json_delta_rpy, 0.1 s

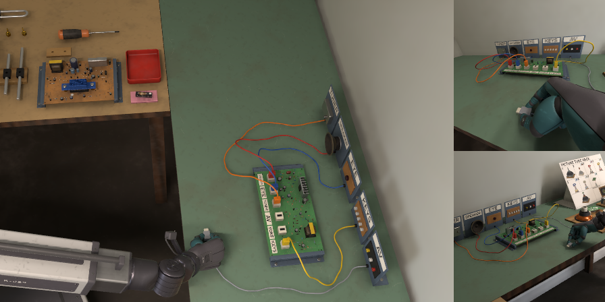R 658 -132 20, 26 64 -72, 94 -35 3, 0, tips 17 35 121, 16 63 122, 7 32 74, -8 28 67, -17 30 59. Base. Camera 333 -633 1396, 31 44 -84, 88 -48 7

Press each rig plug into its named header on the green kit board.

{"arm": {"position": {"x": 3.2, "y": -1.0, "z": 6.5}, "rotation": {"roll": -3.8, "pitch": -1.0, "yaw": -0.5}, "thumb": {"thumb_x": -1.2, "thumb_y": -4.0, "thumb_z": 2.0}, "index": {"index_x": -1.0, "index_y": 5.0, "index_z": 2.0}, "little": {"little_x": -0.4, "little_y": 0.9, "little_z": 0.2}}}
